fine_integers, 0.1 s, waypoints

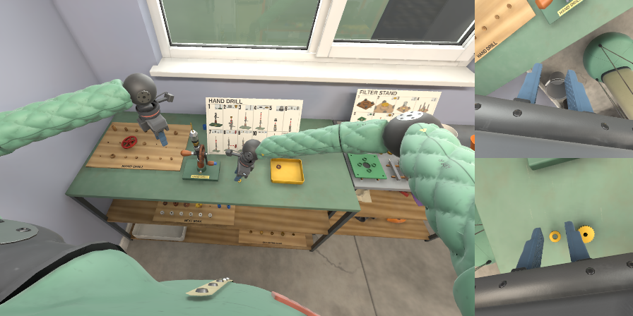R 671 165 43, -7 31 -95, 98 21 0, 32. L 570 424 337, 0 0 -100, -56 -83 0, 34. Base. Camera 137 25 896, 59 15 -79, 25 -97 0
67104,16459,4285,-18110,-22328,-2904,3189,56982,42416,33699,-30025,9203,14,3407,0,0,0

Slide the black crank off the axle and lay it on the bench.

67474,17659,5233,-17144,-21172,-4403,3189,56934,42529,33681,-30011,9193,-13,3407,-46,-23,0
